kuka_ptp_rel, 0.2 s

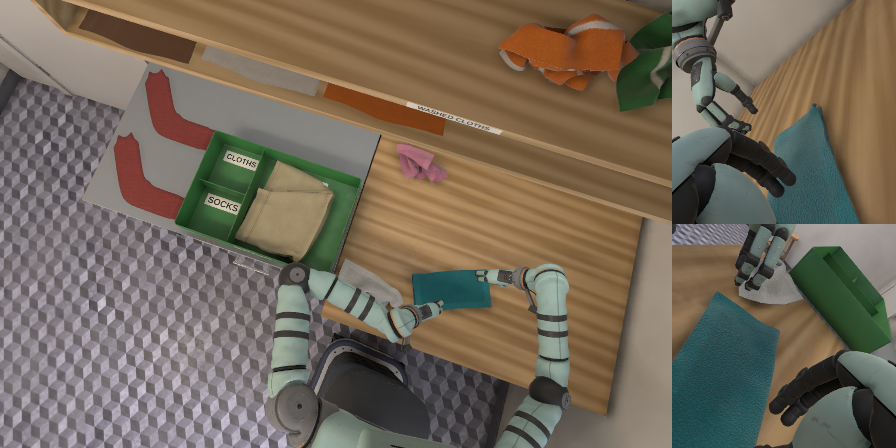R joints 69 40 -34 65 128 -108 -33, 591 -162 877, -1 0 -100, -11 99 0, 27, tips 13 20 105, 18 59 106, 4 60 106. L joints 79 44 -76 124 50 -71 82, 442 -31 862, 16 -12 -98, -67 72 -19, 36, tips 13 -15 104, 18 -64 105, 3 -64 105. Torso joints 190. Base. Camera 343 229 2073, 19 8 -98, 39 -92 0

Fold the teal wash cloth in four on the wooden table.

R: GRIP(26.1)
L: PTP_REL {A1 -4.96, A2 -2.29, A3 0.48, A4 2.66, A5 -7.26, A6 -9.54, A7 10.34}
L: GRIP(36.6)
